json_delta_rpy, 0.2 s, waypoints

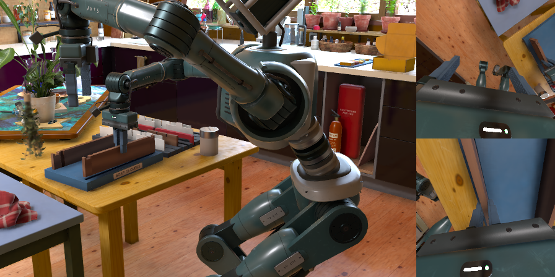R 465 -164 84, 1 1 -100, 82 -57 0, 11. L 482 196 330, 0 0 -100, 0 -100 0, 110. Base. Camera 184 1298 564, 0 -96 -29, -100 0 0

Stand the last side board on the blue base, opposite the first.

{"right": {"position": {"x": -1.4, "y": -0.7, "z": -3.5}, "grip": 0.00}, "left": {"position": {"x": -0.2, "y": 0.0, "z": 0.1}}, "base": {"forward": -0.1, "left": 0.0, "turn_left": 0.0}}
